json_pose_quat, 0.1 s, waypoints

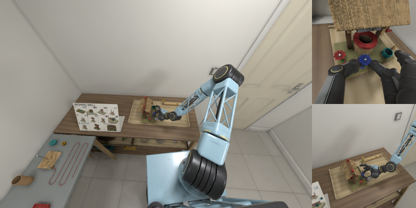R 641 147 81, 53 61 -59, 81 -57 14, 0, tips 0 -13 175, 30 94 176, 0 9 178, -30 95 176. Camera 17 195 998, 64 -7 -76, -10 -99 0
{"arm": {"position": [0.641, 0.147, 0.081], "rotation": [0.152, -0.777, -0.439, -0.424], "gripper": 0.000, "thumb": [0.000, -0.013, 0.175], "index": [0.030, 0.094, 0.176], "middle": [0.000, 0.009, 0.178], "ring": [-0.030, 0.095, 0.176]}}

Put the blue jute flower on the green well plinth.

{"arm": {"position": [0.641, 0.146, 0.071], "rotation": [0.151, -0.779, -0.436, -0.424], "gripper": 0.001, "thumb": [0.000, -0.004, 0.172], "middle": [0.000, -0.004, 0.172], "ring": [-0.030, 0.096, 0.175]}}
